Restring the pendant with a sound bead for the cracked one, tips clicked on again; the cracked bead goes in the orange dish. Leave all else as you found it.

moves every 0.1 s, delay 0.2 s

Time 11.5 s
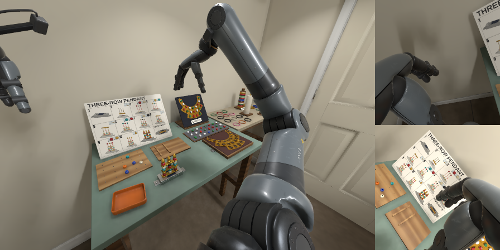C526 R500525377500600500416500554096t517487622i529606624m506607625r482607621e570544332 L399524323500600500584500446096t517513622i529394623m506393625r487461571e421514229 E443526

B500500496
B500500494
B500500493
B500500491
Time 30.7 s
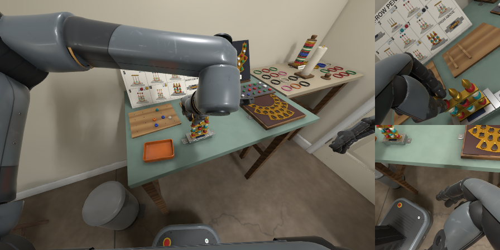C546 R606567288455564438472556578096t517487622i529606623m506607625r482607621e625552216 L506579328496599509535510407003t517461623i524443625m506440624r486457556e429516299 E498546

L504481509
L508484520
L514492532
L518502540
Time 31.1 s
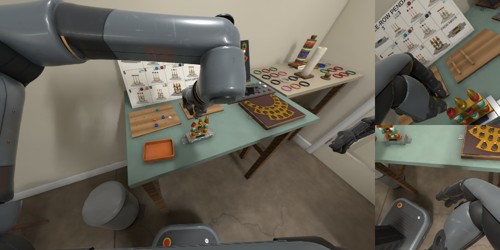C546 R606567288455564438472556578096t517487622i529606623m506607625r482607621e625552216 L508571335496599509535510407003t517461623i524443625m506440624r486457556e430514299 E498546

L518513541t501490496m500505498
L517522539t502488495i499507497
L516528537t502487495i499508497m500506498
L514531536t502486495
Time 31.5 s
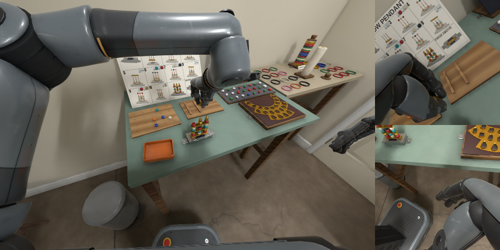C546 R606567288455564438472556578096t517487622i529606623m506607625r482607621e625552216 L515576349496600509535510407003t517461623i524443625m506440624r486457556e439519303 E498546

L514531534m500507497
L513530531
L510526523
L506521514
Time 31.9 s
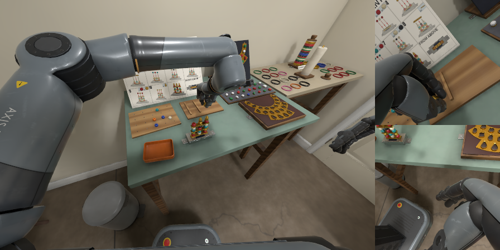C546 R606567288455564438472556578096t517487622i529606623m506607625r482607621e625552215 L521589364496600509535510407002t517460623i524444624m506439625r486457556e449528306 E498546

L502511506
L500504501t501490496i500506498
Lt501492497i500505498m500505498
hold
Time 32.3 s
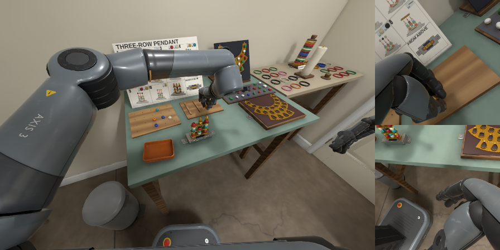C546 R606567288455564438472556578096t517487622i529606623m506607625r482607621e625552216 L523595368496599509535510407002t517460623i524444624m506439624r486457556e452531307 E498546

L500501500
L502509500i500504499
L503518499
L502519499
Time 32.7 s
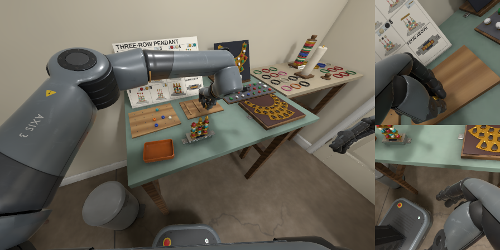C546 R606567288455564438472556578096t517487622i529606623m506607625r482607621e625552216 L523596368496599509535510407002t517461623i524444624m506439624r486457556e452532307 E498546

L501515499
L500508499
L500503500
L500502500t502490497i500505498m500506498
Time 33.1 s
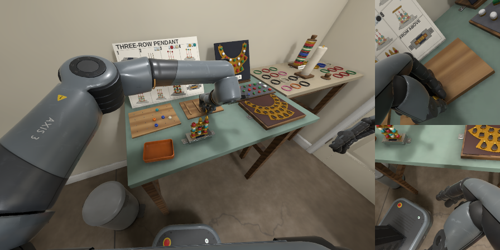C546 R606567288455564438472556578096t517487622i529606623m506607625r482607621e625552216 L524602368496599510535510407002t517460623i524444625m506439624r486457556e453535308 E498546

L500502500500500500500t502488496i500506498m500507497
Lt502486495
hold
Li500507498m500508497
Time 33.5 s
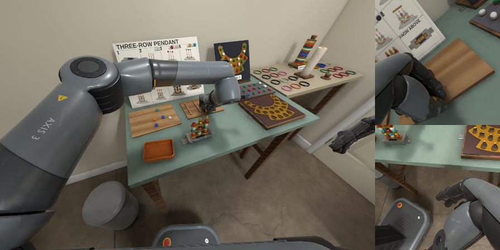C546 R606567288455564438472556578096t517487622i529606623m506607625r482607621e625552216 L524602368496599510535511407002t517460623i524444624m506440624r486457556e453535308 E498546

L500503500
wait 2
L500502500
L500501500t501490496i500505498m500506497
Lt500497499i500502499m500502499
L500500500t500501500i500499500m500499500
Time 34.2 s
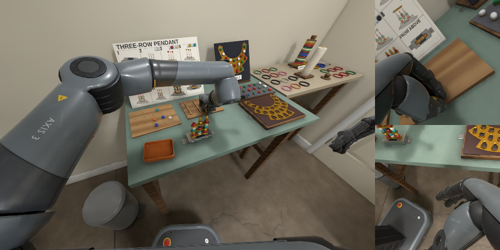C546 R606567288455564438472556578096t517487622i529606623m506607625r482607621e625552216 L524602368496599510535511407002t517460623i524445625m506440625r486457556e453535308 E498546

Lt500501500i500498500
Lt500501500i500498500m500498500
Lt500502500i500497500m500498500
Lt500506500i501492500m500494500r500501502
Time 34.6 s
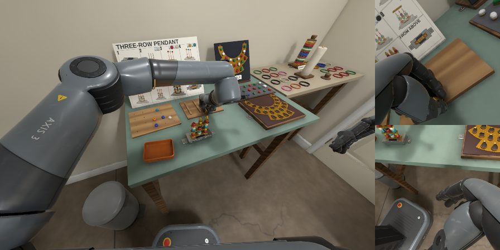C546 R606567288455564438472556578096t517487622i529606623m506607625r482607621e625552216 L524602368496599510535511407006t517463623i524444624m506438625r486457556e453535308 E498546

Lt500508500i501489500m500493500r500501505
Li501493500m500496500r500501505
Lt500504500m500501500r500501505
Li500501500r500501505
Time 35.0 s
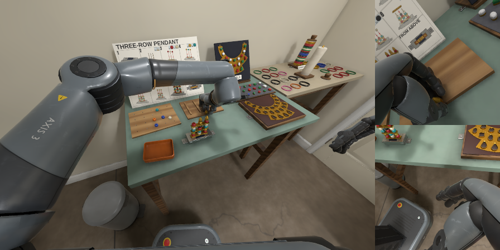C546 R606567288455564438472556578096t517487622i529606623m506607625r482607621e625552216 L524602368496599510535510407019t516469623i525435624m506432625r487458560e453535308 E498546

Lr500501504
Lr500501503
Lt500501500
Lm500501500
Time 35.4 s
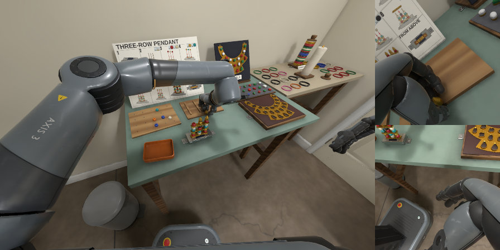C546 R606567288455564438472556578096t517487622i529606623m506607625r482607621e625552216 L524602368496599510535510407021t516471623i525435624m506434625r487460566e453535308 E498546

L500499499
L500490499
L499480499
L498473494
L495469487
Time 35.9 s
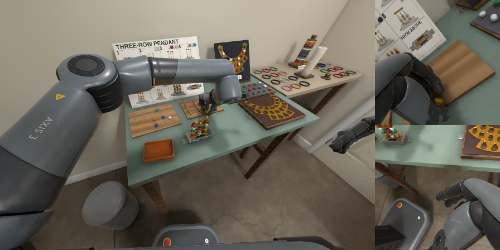C546 R606567288455564438472556578096t517487622i529606623m506607625r482607621e625552216 L524598367496599510535511407021t516472623i525435624m506435625r487460566e453533307 E498546

L492466477
L489465469
L488465465
L487466463
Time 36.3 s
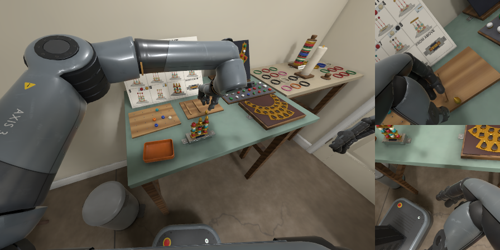C546 R606567288455564438472556578096t517487622i529606623m506607625r482607621e625552216 L521584358496599510535511407021t516472623i525435624m506435625r487460566e446524305 E498546

L486473459
L485482456
L486492458
L488502464
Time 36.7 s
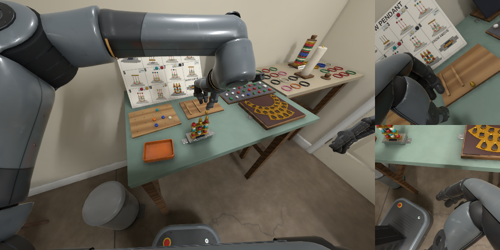C546 R606567288455564438472556578096t517487622i529606623m506607625r482607621e625552216 L515572341497599511535511407021t516472623i525435624m506435625r487460566e437516301 E498546

L493514479
L497522493
L500522499
L500516500
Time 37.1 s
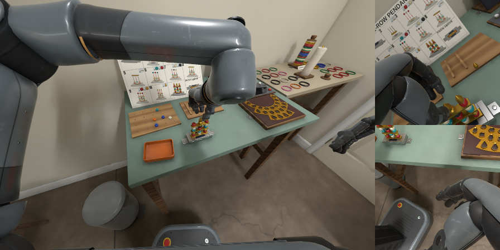C546 R606567288455564438472556578096t517487622i529606623m506607625r482607621e625552216 L512577331496599510535511407021t516472623i525435624m506435625r487460566e434516300 E498546

L500508500
hold
hold
Lt500498501i500501501m500503500
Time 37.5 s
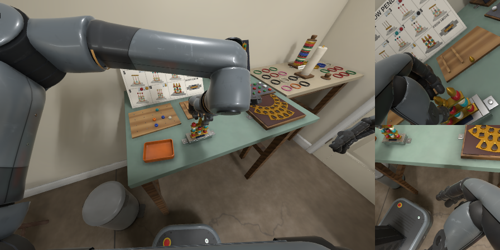C546 R606567288455564438472556578096t517487622i529606623m506607625r482607621e625552216 L512581331496599510535511407021t516472623i525435624m506435625r487460566e435517301 E498546

Lt500496500i500504500m500505500
Lt500495500i500505500m500505500
Lt500494500i499506500m500506500
Li500505500m500506500
Lt500496500i500505500m500506500
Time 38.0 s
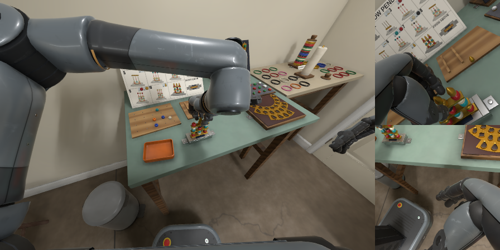C546 R606567288455564438472556578096t517487622i529606623m506607625r482607621e625552216 L512581331496599510535510407013t516468624i525439625m506439625r487460566e435517301 E498546

Lt500495500i499506500m500500499
Lt501497499i500502499m500503498
Lt501491497i500504498m500505497r500500499
Lt502489496i500505497m500508497r500500497
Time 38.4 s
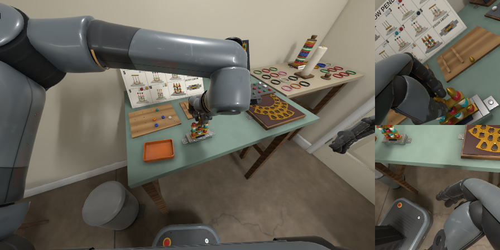C546 R606567288455564438472556578096t517487622i529606623m506607625r482607621e625552216 L512581331496599510535511407006t516465624i524443626m506442625r487460566e435517301 E498546

hold
Lr500500497
Lt500490497r500500497
hold
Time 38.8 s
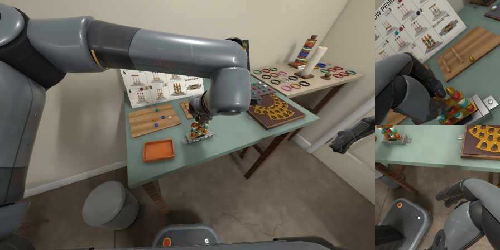C546 R606567288455564438472556578096t517487622i529606623m506607625r482607621e625552216 L512581331496599510535510407003t517463623i524443624m506443625r487460563e435517301 E498546

Lr500500497
hold
L500499500r500499497
L500498500
L500496500
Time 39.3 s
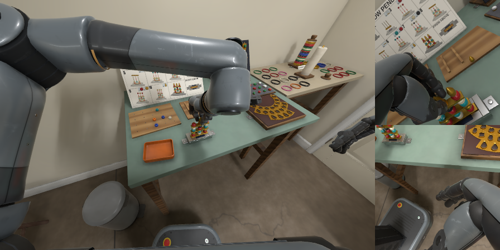C546 R606567288455564438472556578096t517487622i529606623m506607625r482607621e625552216 L512581331496599510535510407004t517463623i524443624m506443625r487460559e435517301 E498546

L500495500r500499498
L500495500t500488496i500506498m500507497
Lt500490497i500505499r500499499
hold
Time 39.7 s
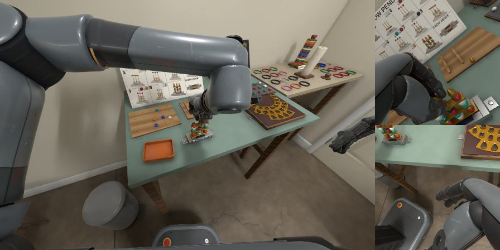C546 R606567288455564438472556578096t517487622i529606623m506607625r482607621e625552216 L512580331496599510535510407003t517463623i524444624m506443625r487458557e435517301 E498546

Lr500499500
L499498500m500506497
L499489499
L501480501
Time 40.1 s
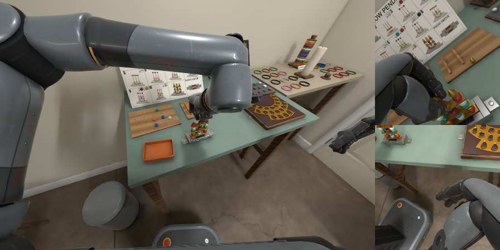C546 R606567288455564438472556578096t517487622i529606623m506607625r482607621e625552216 L512579331496599510535510407003t516464623i524444625m506443625r486457556e435517301 E498546

L507480512
L513486525
L519497537
L523507544t501489496m500507497
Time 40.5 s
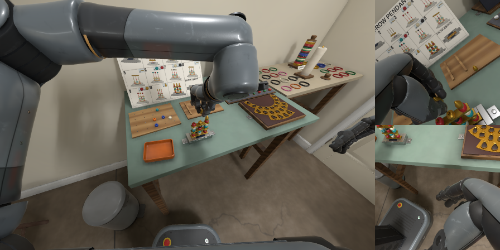C546 R606567288455564438472556578096t517487622i529606623m506607625r482607621e625552216 L515572337496599510535510407003t516464623i524444625m506443625r486457556e437515300 E498546

L523519544t502487496i500505498
L521527541t502486495i500506498m500508497
L520532539t502485494m500509496
L520532538t502485495
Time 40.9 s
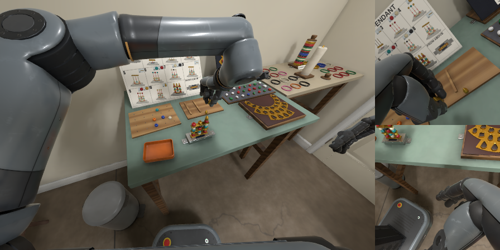C546 R606567288455564438472556578096t517487622i529606623m506607625r482607621e625552216 L524579355495600509535510407003t516463623i524444624m506443625r486457556e449521304 E498546

L519531536t502486495
L516529531
L510529519
L504528507
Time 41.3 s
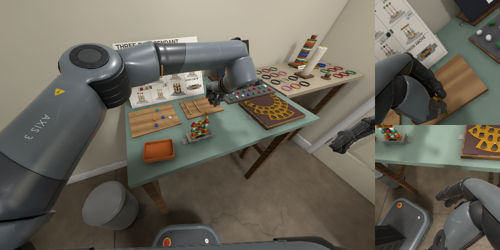C546 R606567288455564438472556578096t517487622i529606623m506607625r482607621e625552215 L532592370495600509535510407003t517462623i524444625m506443625r486457556e462532305 E498546

L501522501
L500517500t501491497i500504498m500506497
L500509500t500497499i500501499m500502499
Lt500501500i500499500m500499500
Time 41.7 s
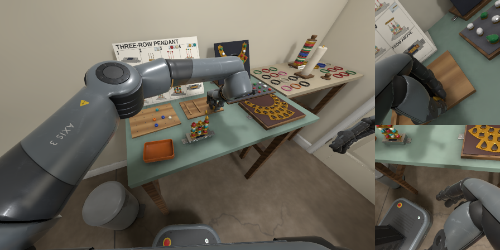C546 R606567288455564438472556578096t517487622i529606623m506607625r482607621e625552216 L533601372496599510535510407003t517463623i524444625m506443625r486457556e465537306 E498546

Lt500501500i500499500m500498500
Lt500501500i500498500m500498500
Lt500502500i500497500m500497500
Lt500505500i501493500m500493500r500501502
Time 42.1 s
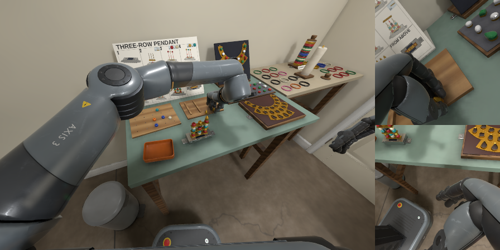C546 R606567288455564438472556578096t517487622i529606623m506607625r482607621e625552216 L533602372496599510535511407007t516465623i524442624m506442625r486457556e464538306 E498546

Lt500508500i501492500m500491500r500501505
Lt500505500i500495500m500492500r500503507
Lm500498500r500502507
Lr500501505
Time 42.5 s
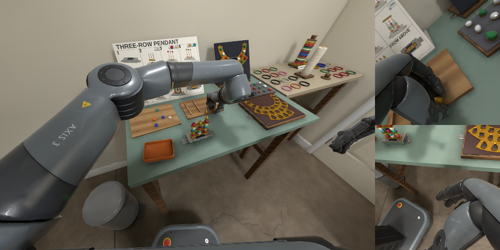C546 R606567288455564438472556578096t517487622i529606623m506607625r482607621e625552216 L533602372496599510535510407021t516472623i525435624m506433625r487459561e464538306 E498546

Lm500502500r500500503
hold
Lr500500501
hold
L500498500
L500489500
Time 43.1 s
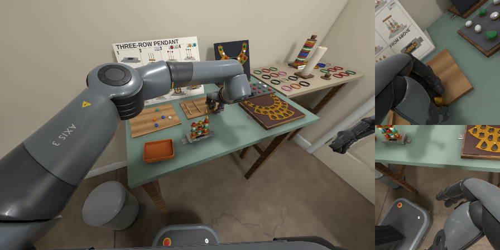C546 R606567288455564438472556578096t517487622i529606623m506607625r482607621e625552216 L533602372496599510535510407021t516472623i525435624m506434625r487460566e464538306 E498546

L499479498
L497473492
L494470485
L490469474
